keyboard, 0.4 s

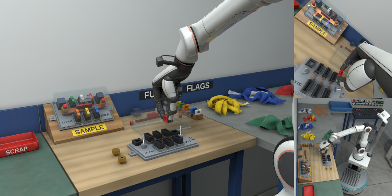R 61 320 962, 3 100 -3, -49 4 87, 11, tips 22 44 176, 22 89 178, 9 64 89, -14 61 80, -31 60 72. Base. Camera 415, 0 26 97, 100 2 0

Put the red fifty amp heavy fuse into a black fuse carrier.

> a1 f10 s1 x11
